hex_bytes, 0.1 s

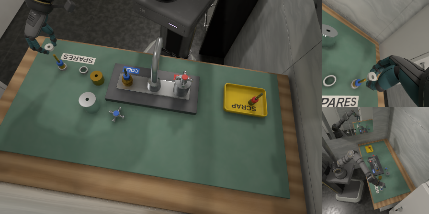R -334 490 406, 0 100 0, -62 0 -79, 21, tips 12 20 105, 21 54 105, 5 53 106. Base. Camera 616, 5 92 39, 100 -5 0

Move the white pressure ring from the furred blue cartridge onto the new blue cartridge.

7FF811888800800800EF4800800800800800800800800800800800800
